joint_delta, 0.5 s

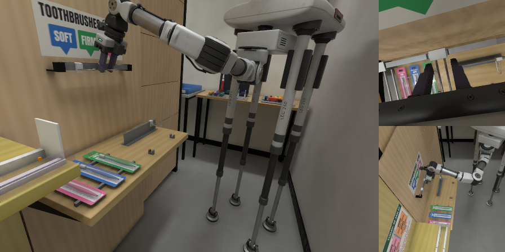R joints -18 96 69 84 -92 -89 -6, 786 -298 1077, 18 -35 -92, -89 -46 0, 33. Torso joints 619. Base. Camera 1021 472 1120, -63 -70 -33, -75 65 7

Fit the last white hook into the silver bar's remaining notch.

R478494494528498496494502 B500500500
